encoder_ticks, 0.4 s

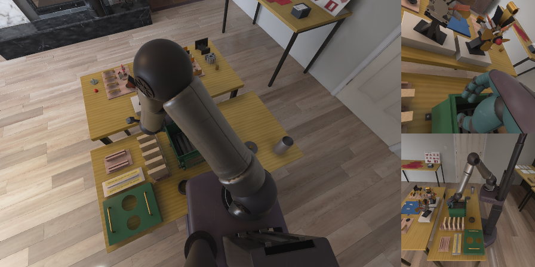R joints -44 46 1 110 98 -33 -44, 454 261 250, 0 -1 -100, 96 -29 0, 27, tips 15 26 124, 24 68 125, 7 67 125, -10 40 66, -21 39 59. Torso joints 835. Base. Camera 5 147 982, 46 -7 -88, -14 -99 0
1547,2566,2060,3298,3158,1669,1552,27,15,26,124,24,68,125,7,67,125,-10,40,66,-21,39,59,835,0,0,2048

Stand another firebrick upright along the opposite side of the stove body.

1519,2698,2072,3144,2986,1764,1504,27,14,26,124,24,68,125,7,68,125,-10,40,65,-21,40,59,835,0,0,2048
